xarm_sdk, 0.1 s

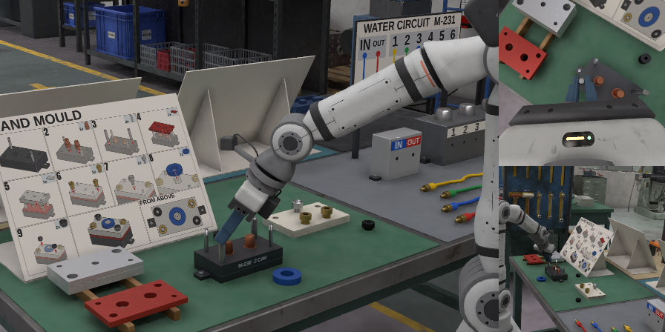R 441 269 85, 44 31 -84, 57 -82 0, 10. Base. Camera -574 1113 624, 71 -63 -30, -66 -75 1
arm.set_servo_cartesian([440.9, 269.4, 85.1, 180.0, -32.6, 34.8])
arm.set_gripper_position(80)
base.move(0.0, 0.0, 0.0)

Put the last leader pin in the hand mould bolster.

arm.set_servo_cartesian([440.6, 268.9, 71.3, 179.9, -32.7, 34.8])
arm.set_gripper_position(0)
base.move(0.2, 0.0, 0.0)
